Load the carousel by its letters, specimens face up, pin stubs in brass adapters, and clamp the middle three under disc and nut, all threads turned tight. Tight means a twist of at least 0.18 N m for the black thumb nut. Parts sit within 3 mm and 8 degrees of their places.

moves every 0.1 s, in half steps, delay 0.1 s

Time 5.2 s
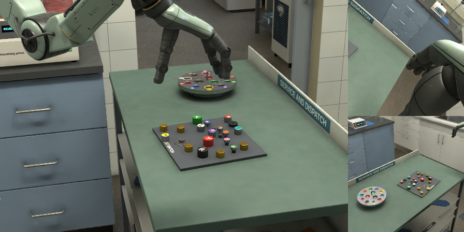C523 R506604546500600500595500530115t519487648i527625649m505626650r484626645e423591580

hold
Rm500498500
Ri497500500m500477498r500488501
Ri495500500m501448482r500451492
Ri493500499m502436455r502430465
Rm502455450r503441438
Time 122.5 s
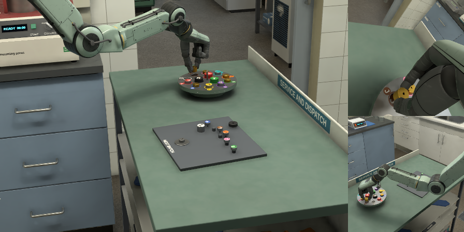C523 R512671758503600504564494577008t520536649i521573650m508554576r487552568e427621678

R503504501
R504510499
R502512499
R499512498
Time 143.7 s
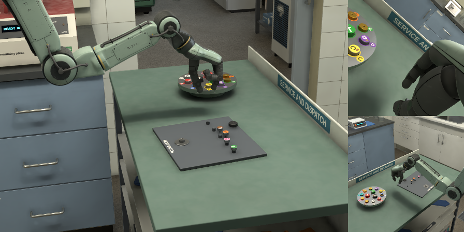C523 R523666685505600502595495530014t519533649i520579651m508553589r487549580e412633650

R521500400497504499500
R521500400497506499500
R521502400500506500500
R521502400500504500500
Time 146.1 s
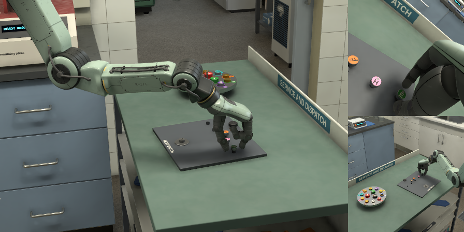C523 R537683616505600501598495520014t519533649i520580651m508553589r487549580e424628630

R498502501
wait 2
Rt500501500i500498500
Rt500505500i501494500
Rt500506500i501493500
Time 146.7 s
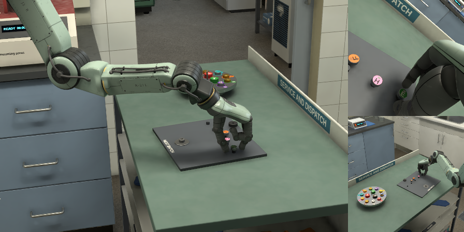C523 R537683616505600501598495520013t519533649i520579651m508553589r487549580e423628630

Rt500506500i501493500
Rt500505500i500493500
Rt500501499i500497499
Rt501506498i501493497m500500499r500500499
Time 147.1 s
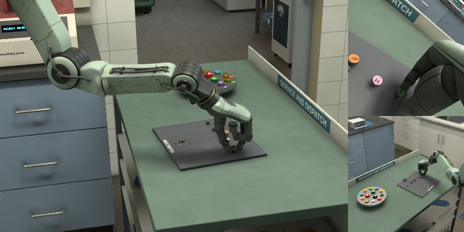C523 R537683616505600501598495520005t519538649i521572651m507553589r487549580e423628630

Rt501511497i502489496m501500496r500500496
R500500500t501513496i502487495
R501484502i502487496m500500496r500500496
R501462504t501513496m500500496r500500497
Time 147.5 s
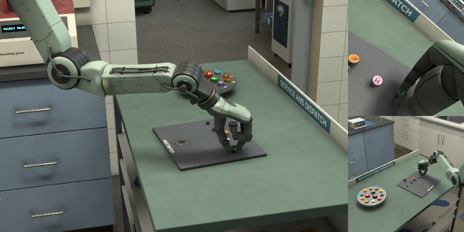C523 R537683616505600501598495520003t519539648i521571650m508553586r487549576e424628630

R501446528m500500496r500500497
R502442561m500500496r500500497
R504452586500496500500m500500496r500501497
R505468599500492500500
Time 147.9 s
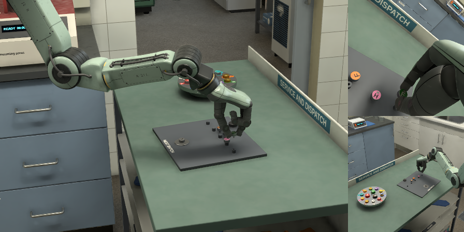C523 R537671625505600501598495520003t519539648i521571650m508553581r487549572e423628634

R504478605500490500500m500500497r500501497
R504486605500490500500t502512497m500500497
R505490607503490501500
R505494607503490501500m500501498r500502499
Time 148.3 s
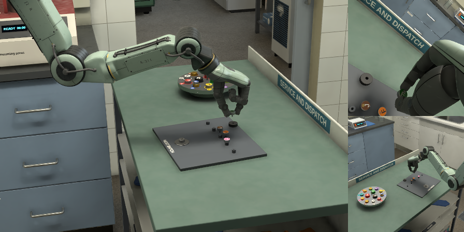C523 R538667649505600501596495527004t519539648i521571650m508553577r487550569e424628642

R505496607500488500500
R505498607500488500500
R505500607502490499500
R504500605502490499500
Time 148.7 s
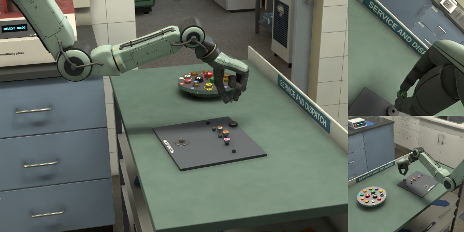C523 R539666673505600501593495535004t519539649i521571650m508554576r487552568e427627649

R504498605502490499500
R505500607502490499500
R505500607500490500500
R504500608500488500500
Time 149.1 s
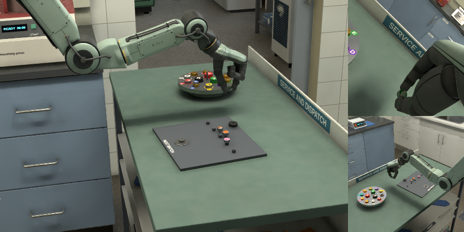C523 R540666696505600502591495542004t519539649i521571650m508554576r487552568e431624658

R504500608502488499500
R505502607502490499500
R504502605502490499500
R504502605502490499500
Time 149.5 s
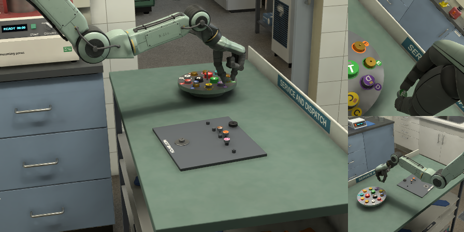C523 R541667720505600502587495550004t519539649i521571650m508554576r487552568e437618668

R504508586502492499500
R503514560
R500512533
R500504512
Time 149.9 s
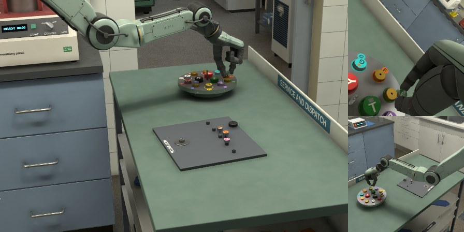C523 R542669738504600502584495554004t519539649i521571650m508554576r487552568e441613675

hold
hold
hold
R500502500
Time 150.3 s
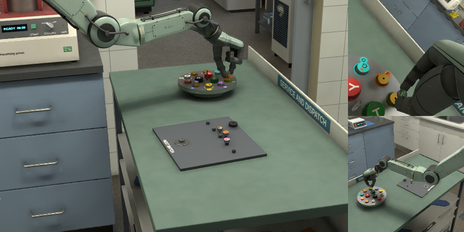C523 R542669738505600503584494553004t519539649i521571650m508554576r487552568e441612675

R500508500
R502510499
R502510499
R500512500
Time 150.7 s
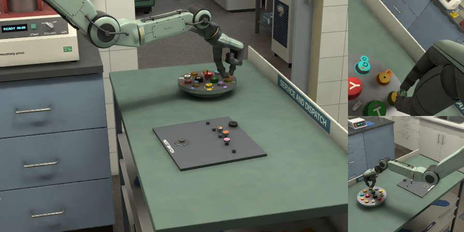C523 R542671738505600503584494553004t519539649i521571650m508554576r487552568e441612675

R500512500
R500510500
R499508498
R499506498
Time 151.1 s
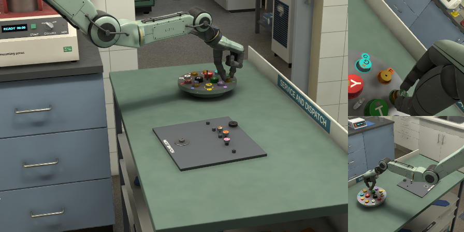C523 R542673738505600503584494554004t519539649i521571650m508554576r487552568e441612675

hold
R500500500
hold
Rt501508498i501493498
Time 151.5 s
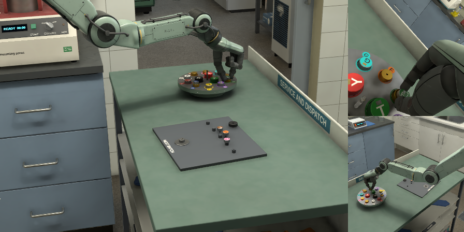C523 R542674738505600503584494553004t519539649i521571650m508554576r487552568e441612675

Rt500501500i500499500
Rt500499500i500501500
hold
Rt500499500i500501500
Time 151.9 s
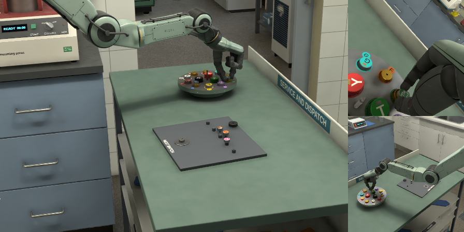C523 R542674738505600503584494553007t519538649i521572651m508554576r487552568e441612675

Rt500499500
Rt500496500i499504500
Rt500494499i499507499m500501504r500498505
Rt500496500m500498508r500497508
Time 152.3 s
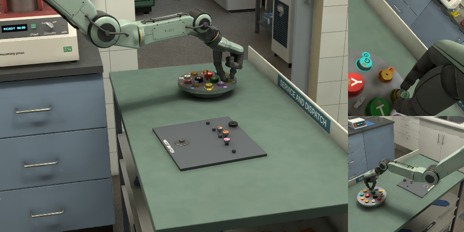C523 R542674738505600503584494553010t519535649i521575650m508554576r487552568e441612675

Rt501500500i500503500m500498510r500497508
R500490500t500501500m500500505r500499506
R500468500m499501504r500500504
R498458482
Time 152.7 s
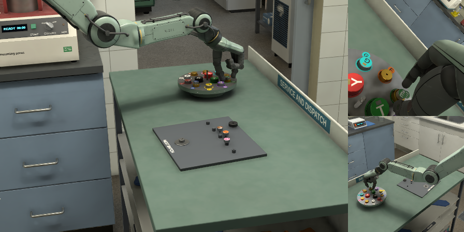C523 R542672738505600503584494553014t519533648i521579650m508553585r487548578e441613675

R494468439m500500503
R491486406500496500500
R491494391501482502500m500500502
R491498388499472503500m500499502
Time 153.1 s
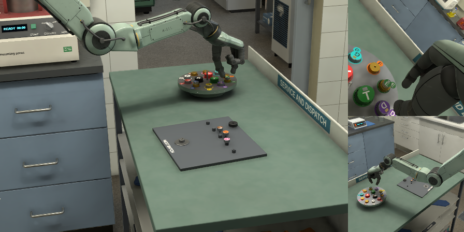C523 R541666727506600503584494554014t519533648i521579650m508553588r487549579e437617669

R490500390498470501500
R489500392498468501500
R491500391499468503500
R493500390499468503500
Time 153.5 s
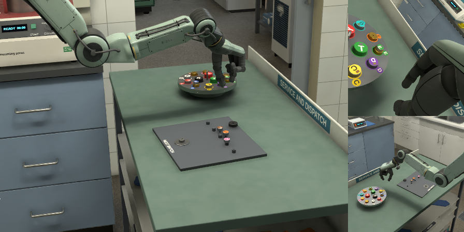C523 R538666700504600504567494574013t519533648i521579650m508552590r487549579e436621653

R491502388499468503500
R490502390501470502500
R490502390500470500500
R491506391498468501500
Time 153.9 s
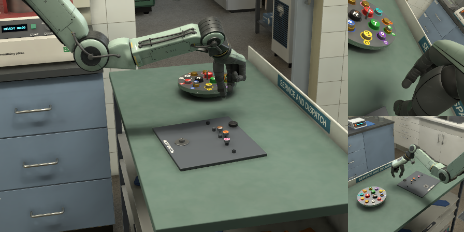C523 R536666676503600505548494587013t519533648i521579650m508552590r487549579e439620642

R491508391499468503500
R492514393499470503500
R493524395498470501500
R493534413498474501500
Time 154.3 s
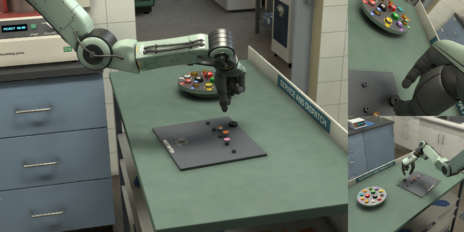C523 R534669652502600506526494596013t519533648i521579650m508552590r487549579e447613631

R494544451498486501500
R496542483
R499524498
hold
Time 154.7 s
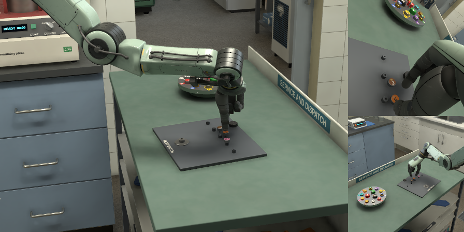C523 R533678642501600505517494598013t519533648i521579650m508552590r487549579e450610627

hold
hold
R500510500
R500522500
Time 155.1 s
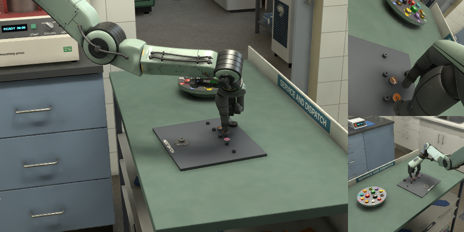C523 R533678642501600505517495598013t519533648i521579650m508552590r487549579e450610628

R500524500
R502518499
R502512499
R500508500
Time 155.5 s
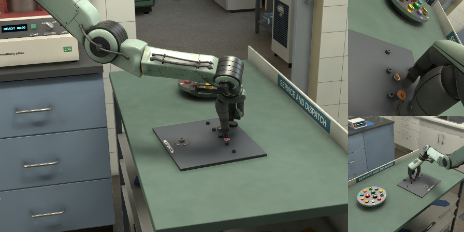C523 R534683642501600505517495598013t519533648i521579650m508552590r487549579e451608627

hold
hold
hold
Rt500502500i500496500
Rt500504500i500495500
